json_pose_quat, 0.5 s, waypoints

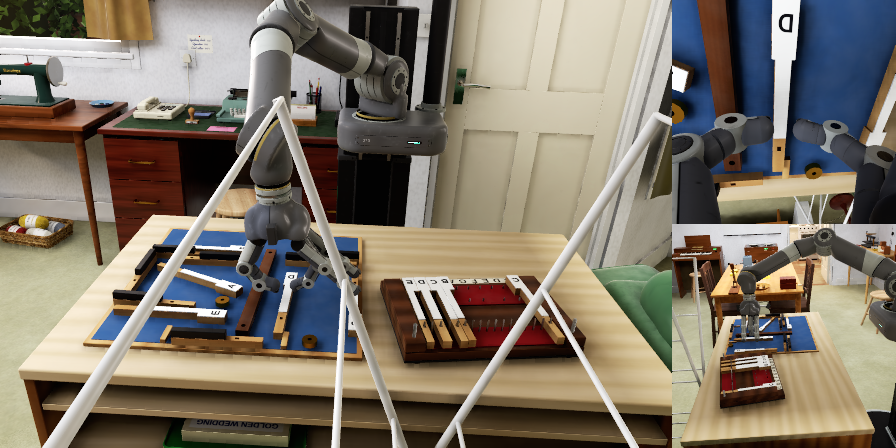R 713 -177 51, 0 10 -99, 0 99 10, 17, tips 0 -22 158, 30 125 157, 0 19 160, -30 125 157. Base. Camera 1553 -67 570, -91 -3 -42, -4 100 3
{"arm": {"position": [0.713, -0.177, 0.051], "rotation": [0.000, -0.002, -0.999, -0.051], "gripper": 0.017, "thumb": [0.000, -0.022, 0.158], "index": [0.030, 0.125, 0.157], "middle": [0.000, 0.019, 0.160], "ring": [-0.030, 0.125, 0.157]}, "base": [0.000, 0.000, 0.000]}

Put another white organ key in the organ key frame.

{"arm": {"position": [0.713, -0.176, 0.025], "thumb": [0.000, -0.021, 0.158], "index": [0.030, 0.125, 0.156], "middle": [0.000, 0.019, 0.161]}}
